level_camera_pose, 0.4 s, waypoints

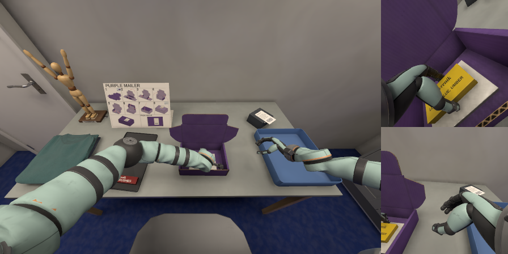R 317 509 330, -65 74 18, 27 0 96, 36, tips 12 15 105, 18 63 106, 3 64 105. L 68 657 347, 0 100 0, -1 0 -100, 62, tips 12 -4 105, 17 -79 107, 4 -77 105. Base. Head 0 45. Camera 685, 0 74 67, 100 0 0
R579627333435574518527500596036t500500500i500500500m500500500 L517664337500600500499500400062t500500500i500500500m500500500 B500500500 E500500

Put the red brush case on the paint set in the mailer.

R579627332 L517664337500600500499500400071t501505500i500494499m500497500 E500501
